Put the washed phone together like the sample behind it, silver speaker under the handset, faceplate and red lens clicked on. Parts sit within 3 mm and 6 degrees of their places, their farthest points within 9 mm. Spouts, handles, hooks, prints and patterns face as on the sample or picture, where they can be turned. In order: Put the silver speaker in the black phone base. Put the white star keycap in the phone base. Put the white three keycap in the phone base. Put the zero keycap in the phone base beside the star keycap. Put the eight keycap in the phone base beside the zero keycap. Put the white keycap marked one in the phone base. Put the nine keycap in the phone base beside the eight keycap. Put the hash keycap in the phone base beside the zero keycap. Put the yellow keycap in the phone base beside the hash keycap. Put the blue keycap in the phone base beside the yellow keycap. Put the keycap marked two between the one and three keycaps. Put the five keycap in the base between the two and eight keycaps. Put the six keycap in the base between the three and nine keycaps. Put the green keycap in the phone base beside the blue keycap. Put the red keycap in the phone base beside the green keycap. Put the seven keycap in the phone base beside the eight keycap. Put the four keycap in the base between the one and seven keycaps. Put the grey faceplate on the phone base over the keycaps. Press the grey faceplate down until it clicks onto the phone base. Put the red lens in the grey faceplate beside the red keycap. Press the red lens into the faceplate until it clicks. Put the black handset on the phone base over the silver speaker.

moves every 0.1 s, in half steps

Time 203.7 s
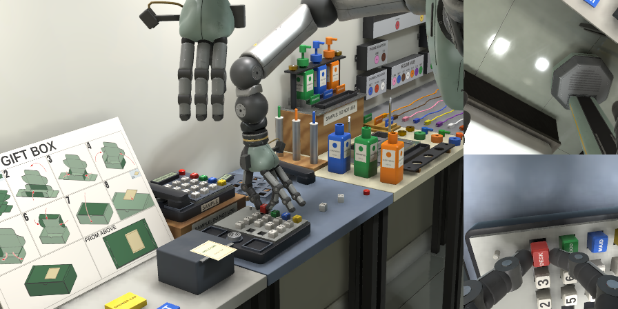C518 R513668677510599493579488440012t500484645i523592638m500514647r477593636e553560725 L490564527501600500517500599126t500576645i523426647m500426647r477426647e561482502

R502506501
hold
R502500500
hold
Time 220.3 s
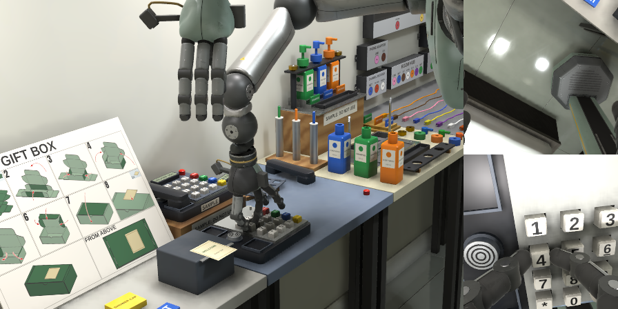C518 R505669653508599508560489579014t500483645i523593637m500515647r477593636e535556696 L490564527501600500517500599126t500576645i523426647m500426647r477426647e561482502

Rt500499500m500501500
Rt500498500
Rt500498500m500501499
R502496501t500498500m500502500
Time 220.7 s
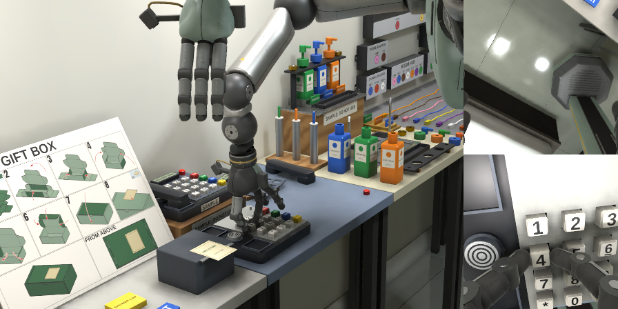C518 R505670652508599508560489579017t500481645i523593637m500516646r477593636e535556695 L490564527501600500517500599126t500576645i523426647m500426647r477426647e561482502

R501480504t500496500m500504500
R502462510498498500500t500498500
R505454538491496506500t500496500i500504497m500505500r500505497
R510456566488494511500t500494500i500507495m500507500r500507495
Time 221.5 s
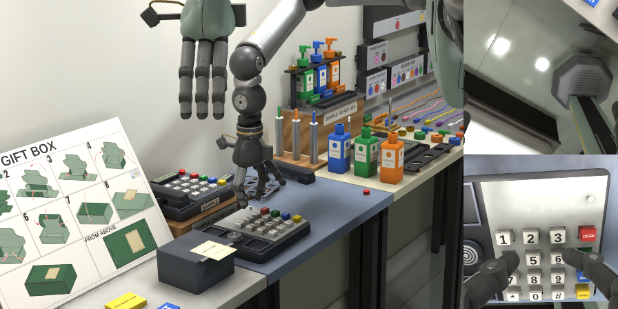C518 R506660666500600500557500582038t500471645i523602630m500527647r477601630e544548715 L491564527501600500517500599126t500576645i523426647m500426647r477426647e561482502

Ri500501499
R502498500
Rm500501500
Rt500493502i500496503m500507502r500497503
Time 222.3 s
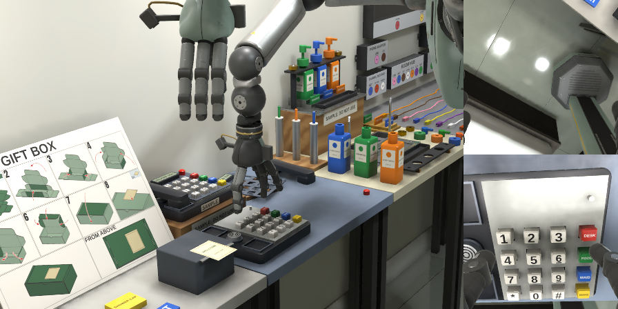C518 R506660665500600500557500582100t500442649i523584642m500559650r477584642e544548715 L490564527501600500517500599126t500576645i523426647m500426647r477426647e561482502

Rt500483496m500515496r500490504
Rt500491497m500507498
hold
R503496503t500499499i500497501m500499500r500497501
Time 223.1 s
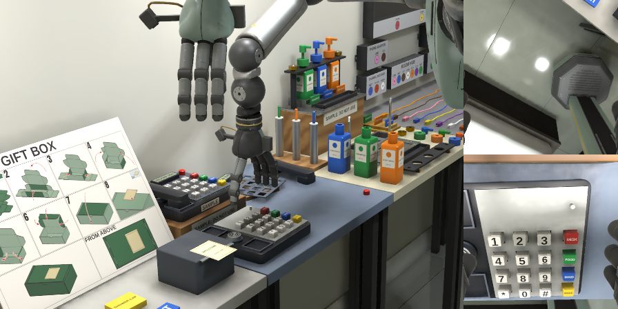C518 R506655673501600502555498584114t500432645i523565647m500564647r477566647e546545720 L490564527501600500517499599126t500576645i523426647m500426647r477426647e561482502

R510488627511488493500t500508500i500490500m500489500r500490500
R510492627513488493500t500507500i500489500m500489500r500490500e526478533
R512496629513488493500t500506500i500489500m500491500r500489500e525480527
R512500629513488493500t500507500i500496500m500496500r500496500
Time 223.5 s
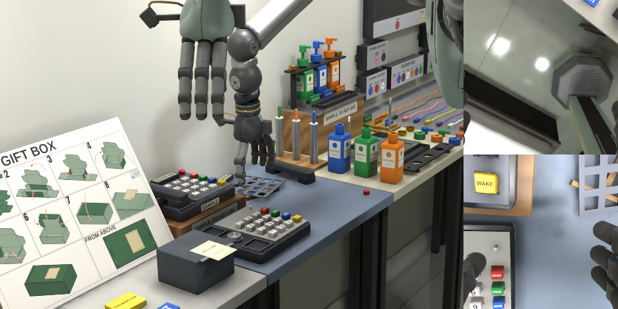C518 R508654701506599511547488588093t500441646i523552647m500551647r477553647e554540728 L490564527501600500517500599126t500576645i523426647m500426647r477426647e561482502

R511504625513488495500t500507499i500496500m500497500r500496500
R510506627513488495500t500508499r500497500e524508525
R512512627513488495500t500499500m500498500r500498500e524522523
R511516625513490495500t500498500i500500499m500499500r500500499e521534520
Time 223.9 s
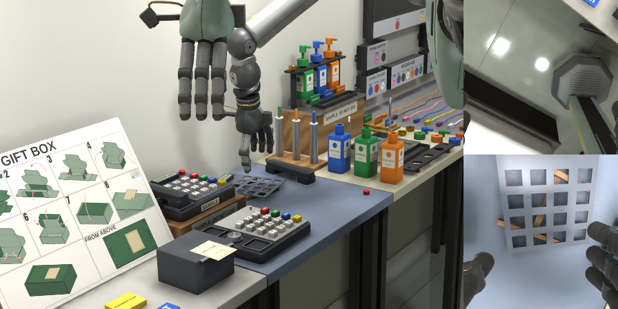C518 R510655726509598519539479590084t500448645i523549647m500549647r477549647e560541735 L490564527501600500517500599126t500576645i523426647m500426647r477426647e561482502

R511524617513490495500t500501500i500499500r500499500e520538514
R511530604512490497500t500502500r500500499e513538509
R506532567508492498500t500505500i500498500m500498500r500498500e506532501
R504528534t500502500i500499500m500499500r500499500
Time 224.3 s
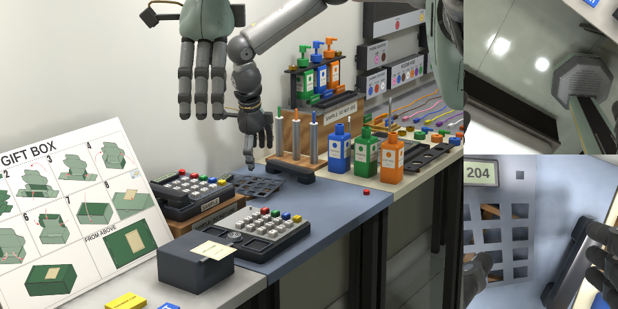C518 R512662751510595528531470590083t500447645i523548647m500548647r477549646e563549737 L490564527501600500517500599126t500576645i523426647m500426647r477426647e561482502

R502516508t500502500
Rt500503500i500499500m500499500r500498500
Rt500502500i500501500m500501500r500500501
Rr500501500
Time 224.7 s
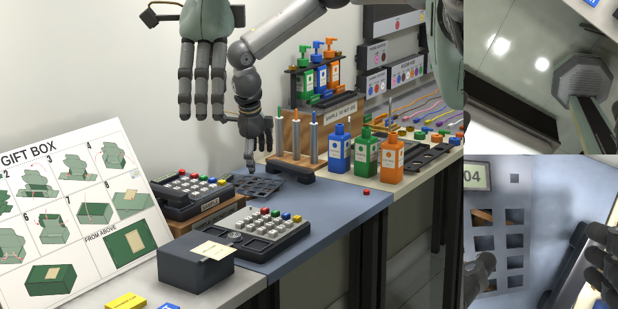C518 R512664752510595529530469590080t500450645i523548647m500548647r477548647e563550737 L490564527501600500517500599126t500576645i523426647m500426647r477426647e561482502

Rr500501500
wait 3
R501498498
hold
hold
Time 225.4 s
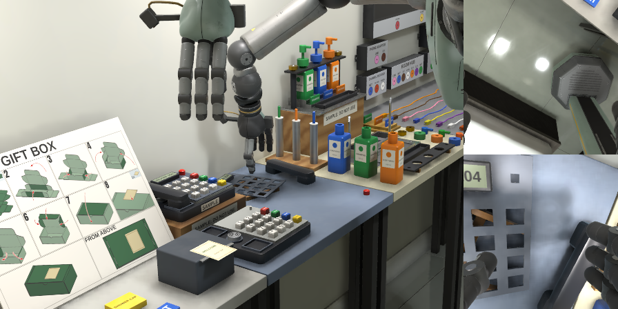C518 R512664752510595529530469590080t500450645i523548647m500548647r477548647e563550737 L490564527501600500517500599126t500576645i523426647m500426647r477426647e561482502

hold
R500508498
R498520499
R500526498
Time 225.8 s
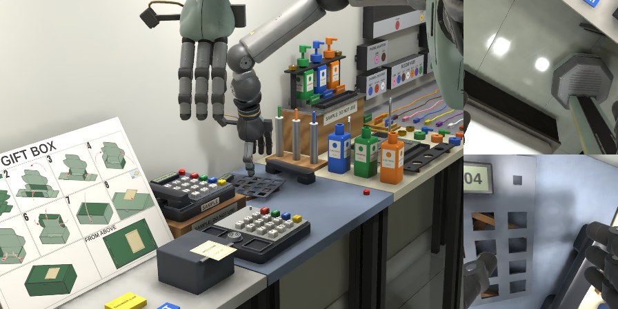C518 R511667752510595529530469590080t500450645i523548647m500548647r477548647e562552736 L490564527501600500517500599126t500576645i523426647m500426647r477426647e561482502

R501524498
R502520500
R504514501
R502508500
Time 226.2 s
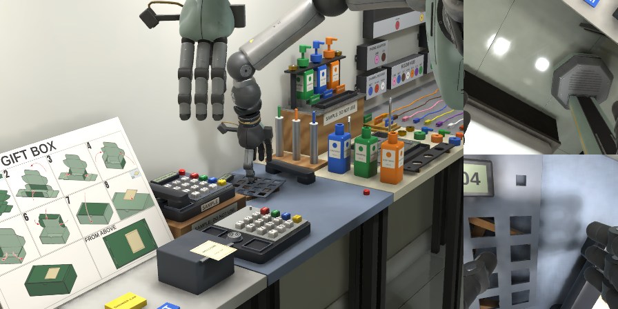C518 R511671752510595529530469590080t500450645i523548647m500548647r477548647e561555734 L490564527501600500517500599126t500576645i523426647m500426647r477426647e561482502

R501502498
R509500496
R517500492
R519498491
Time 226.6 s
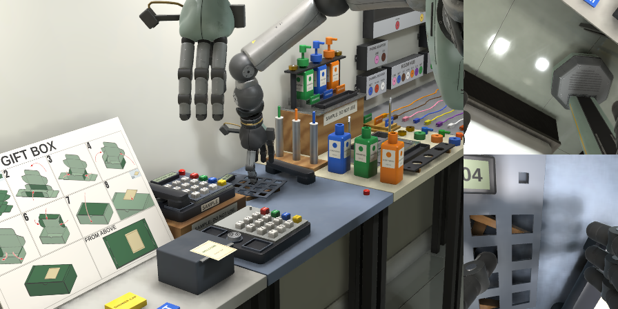C518 R513672751510595529530469590080t500450645i523548647m500548647r477548647e562555735 L490564527501600500517500599126t500576645i523426647m500426647r477426647e561482502

R519496491
hold
R502492500
R500486500
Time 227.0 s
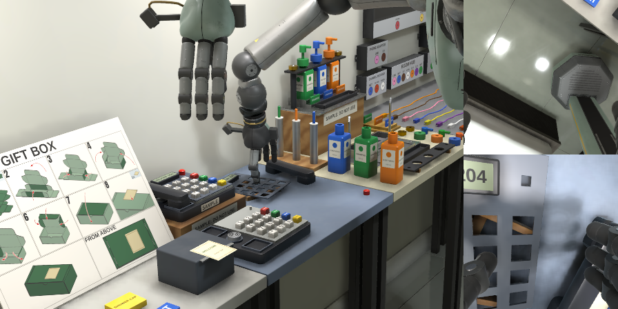C518 R514671750510595529530469590080t500450645i523548647m500548647r477548647e563554736 L490564527501600500517500599126t500576645i523426647m500426647r477426647e561482502

R500478500
R502474500
R504472499
R502482500
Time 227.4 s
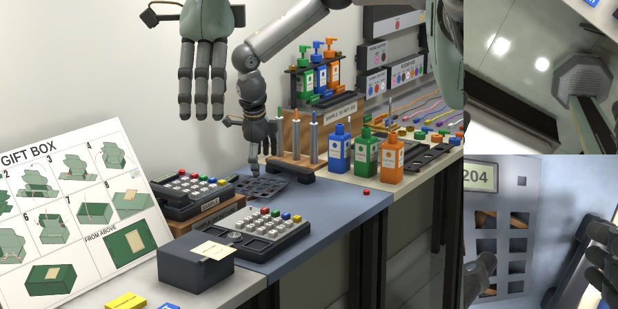C518 R514666750510595529530470590080t500450645i523548647m500548647r477548647e564551738 L490564527501600500517500599126t500576645i523426647m500426647r477426647e561482502

R502492500
hold
hold
R500484490500508502500t500501500i500498500m500499500r500498500
R497470480499520502500t500505500i500495500m500495500r500495500
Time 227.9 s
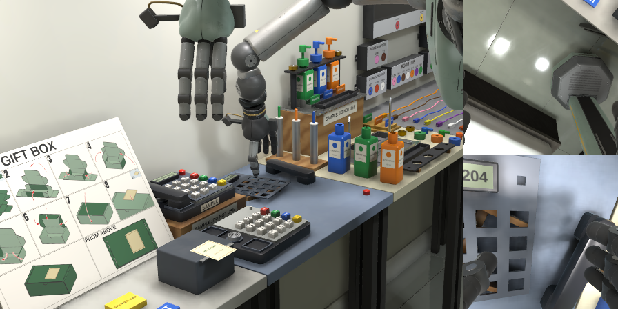C518 R514664749510595529532469590080t500450645i523548647m500548647r477548647e565550738 L490564527501600500517500599126t500576645i523426647m500426647r477426647e561482502

R484468475493548504500t500508500i500491500m500492500r500492500
R472476476487574507500t500511500i500489500m500489500r500489500
R465484482486586510500i500488500m500488500r500488500
R465492492488588511500t500507500i500488500m500488500r500488500
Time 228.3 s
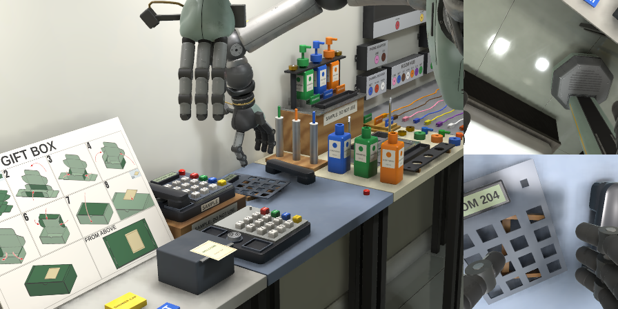C518 R510659745516597517567477571064t500458645i523539647m500540647r477539647e561552735 L490564527501600500517500599126t500576645i523426647m500426647r477426647e561482502

R466498496493588514500t500508500i500488500m500488500r500488500
R467502500495588515500t500510500i500495500m500495500r500495500
R466506502495588515500t500507500i500495500m500494500r500495500
R466512502498590517500t500506500
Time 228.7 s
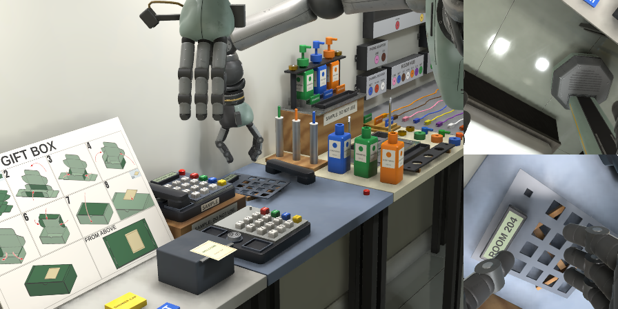C518 R500660744510599500599490506043t500468646i523528647m500529647r477528647e559557732 L490564527501600500517500599126t500576645i523426647m500426647r477426647e561482502

R467524502502584516500t500502499i500499500m500498500r500499500
R470532505505574513500t500504499i500498500m500498500r500498500
R480534503504550507500t500501500i500499500m500499500r500499500
R492528500501524504500t500503499m500498499
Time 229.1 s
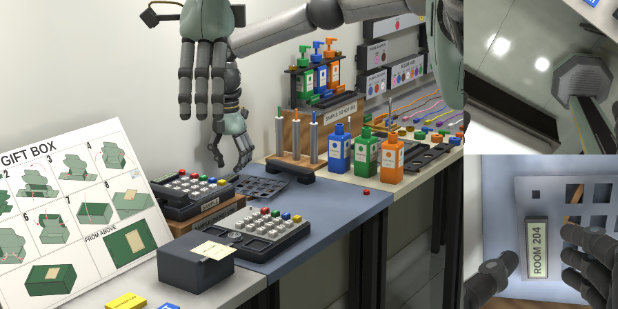C518 R493666745501600500589499454037t500471645i523526647m500525647r477526647e558563730 L490564527501600500517500599126t500576645i523426647m500426647r477426647e561482502

R500516498501508504500t500502500m500500499
hold
Rm500501500
hold
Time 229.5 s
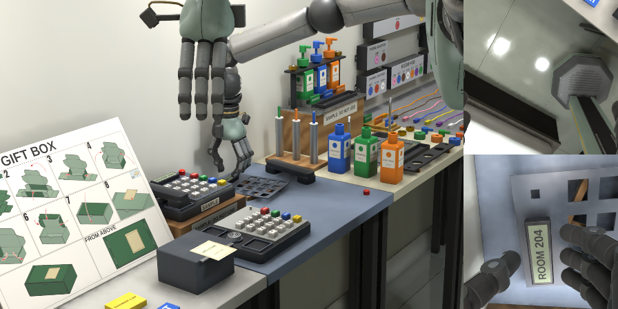C518 R493669745500600500587500451035t500473645i523526647m500525646r477526647e558565730 L490564527501600500517500599126t500576645i523426647m500426647r477426647e561482502

hold
hold
R502512500
R500524498
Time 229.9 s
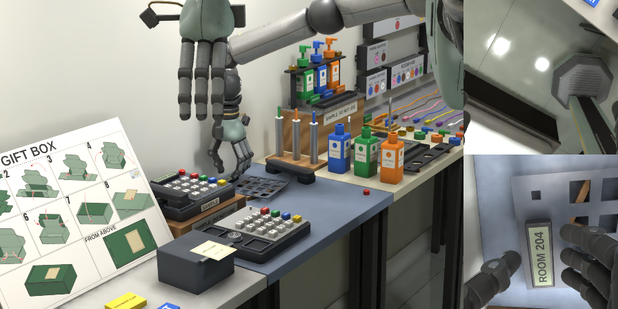C518 R493671745500600500587500451035t500473645i523526647m500525646r477526647e558565729 L490564527501600500517500599126t500576645i523426647m500426647r477426647e561482502

R500524498
R501516498500500500500t500501500i500498500m500499500r500498500
R504508499t500505500i500495500m500496500r500495500
R504504499i500495500r500495500
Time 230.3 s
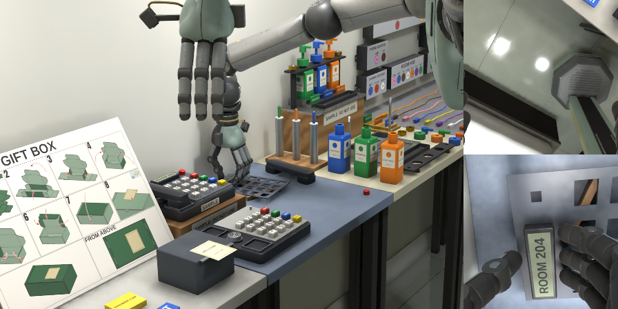C518 R492674745500600500587500451031t500475645i523523647m500524646r477523647e556568726 L490564527501600500517500599126t500576645i523426647m500426647r477426647e561482502

Rt500505500i500495500m500496500r500495500
Rt500505500i500495500m500496500r500495500
Rt500505500i500495500m500496500r500495500
Rt500499500i500495500m500496500r500498500
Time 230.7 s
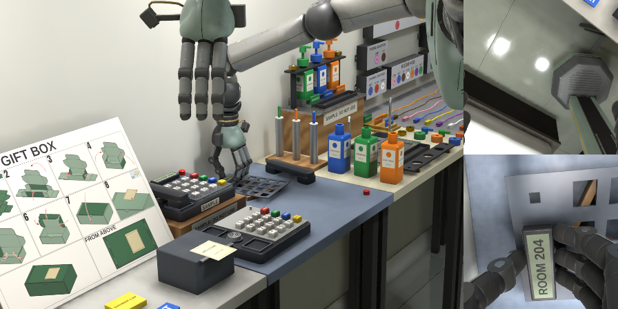C518 R493674745500600500587500451024t500478645i523519647m500519646r477519647e556568726 L490564527501600500517500599126t500576645i523426647m500426647r477426647e561482502

Rt500499500i500500499m500496501r500500499
R504496499t500506498i500497499m500499500r500497499
R505478497t500514496i500495498m500498499r500494498
R508454492t500518494i500492498m500495498r500491498
R520428471500502500500m500494497r500491497
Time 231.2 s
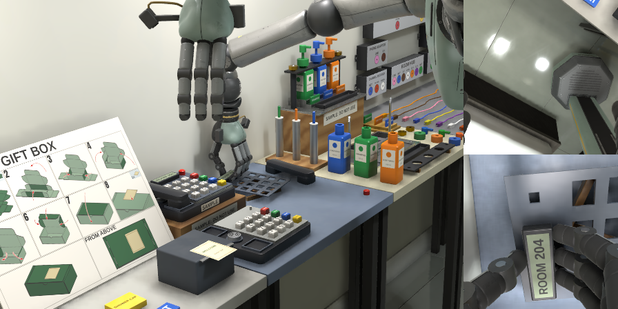C518 R493670744500600500587500451022t500479645i523519647m500519647r477519647e558565729 L490564527501600500517500599126t500576645i523426647m500426647r477426647e561482502

R530410445i500491497m500493497r500490497
R534418418498504499500i500490497
R531440396498506499500e514476517
R523462379500506498500e489472498
